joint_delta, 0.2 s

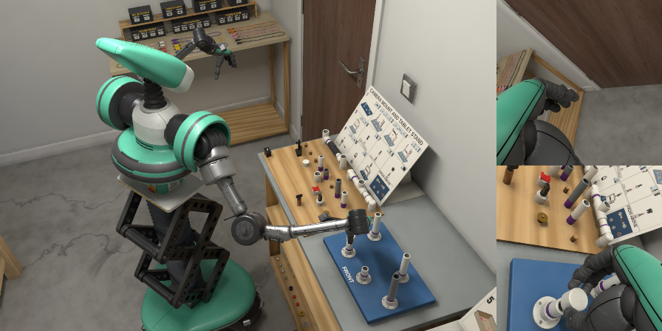R joints -22 44 71 78 79 -100 -73, 197 -665 112, 0 1 -100, 91 42 1, 20, tips 16 31 124, 24 65 125, 5 66 125, -10 42 56, -22 42 51. L joints 65 35 -37 109 43 -105 42, 533 157 308, 0 0 -100, -100 0 0, 96, tips 15 12 123, 21 -106 124, 4 -106 125, -13 -107 122, -28 -104 102. Torso joints 285. Base. Camera -707 -1075 1298, 55 51 -66, 63 -77 -7

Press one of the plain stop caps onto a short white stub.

R499499493493497501498485t501514496i499492498m500493497r500500500l500500500 B500500500
